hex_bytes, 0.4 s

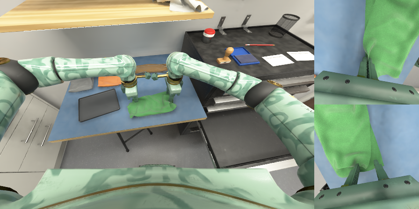R 67 460 344, -6 100 2, -18 -3 98, 42. L -114 467 324, 4 100 -4, 17 -5 -98, 3. Base. Head 0 58. Camera 1301, 0 85 53, 100 0 0

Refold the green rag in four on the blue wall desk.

8147D57F97FC81C801B9F7FF7FF80D800800800F62800800800800800
